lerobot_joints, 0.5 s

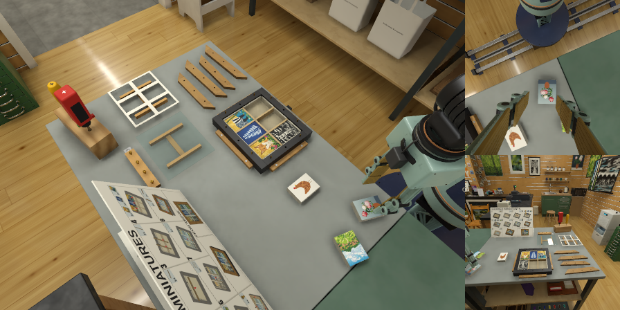R joints 23 20 133 -2 26 10, 508 -206 913, 0 -1 -100, 52 86 -1, 68. Torso joints 29. Base. Camera 976 -209 1583, -32 -39 -86, -78 62 1
{"j1.pos": 22.8, "j2.pos": 20.2, "j3.pos": 133.1, "j4.pos": -1.6, "j5.pos": 26.3, "j6.pos": 9.7, "grip.pos": 39, "t1.pos": 29.0, "forward.pos": 0.0, "left.pos": 0.0, "turn_left.pos": 0.0}

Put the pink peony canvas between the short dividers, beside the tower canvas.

{"j1.pos": 22.0, "j2.pos": 22.2, "j3.pos": 134.4, "j4.pos": 0.4, "j5.pos": 23.5, "j6.pos": 1.8, "grip.pos": 39, "t1.pos": 29.0, "forward.pos": 0.0, "left.pos": 0.0, "turn_left.pos": 0.0}
